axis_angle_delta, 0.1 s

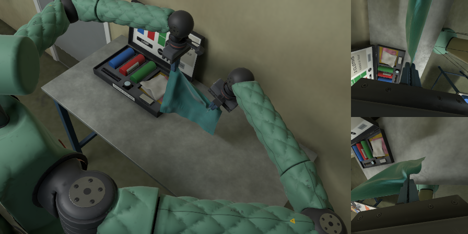R 688 -195 361, 0 39 -92, -1 -92 -39, 2. L 687 -1 437, 0 9 -100, -100 0 0, 2. Base. Camera -34 -569 1317, 49 37 -79, 64 -77 3

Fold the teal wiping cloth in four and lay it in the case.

right position: 0.0 1.0 -2.3; rotation: 1.00 0.00 0.07 8.6; gripper: 0.5
left position: 0.0 0.0 0.0; rotation: -0.85 -0.07 0.53 0.3; gripper: 0.4
base: 0.0 0.0 0.0
